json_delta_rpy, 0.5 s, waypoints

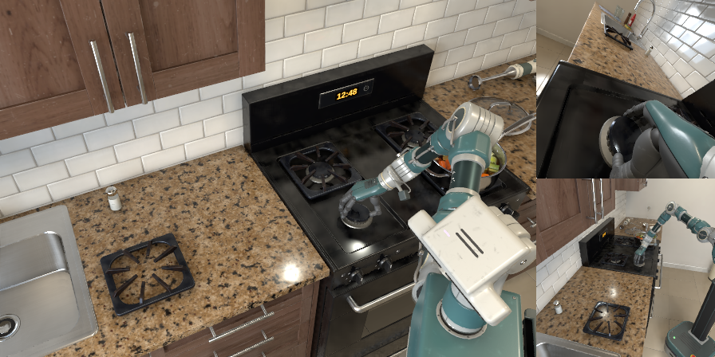R 271 -571 13, 6 9 -99, 96 25 8, 72, tips 18 9 110, 23 96 127, 3 96 128, -13 91 126, -21 39 60. Base. Camera 224 495 1166, 22 -68 -70, -95 -31 0

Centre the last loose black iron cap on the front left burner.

{"arm": {"position": {"x": -1.6, "y": 0.1, "z": 0.2}, "rotation": {"roll": -0.3, "pitch": 0.0, "yaw": -0.1}, "grip": 0.83, "thumb": {"thumb_x": 0.0, "thumb_y": 1.2, "thumb_z": -0.1}, "index": {"index_x": 2.0, "index_y": 10.3, "index_z": -3.1}, "middle": {"middle_x": -0.1, "middle_y": 10.5, "middle_z": -1.0}, "ring": {"ring_x": -1.0, "ring_y": 10.3, "ring_z": -2.0}, "little": {"little_x": 0.3, "little_y": 0.3, "little_z": -0.3}}}
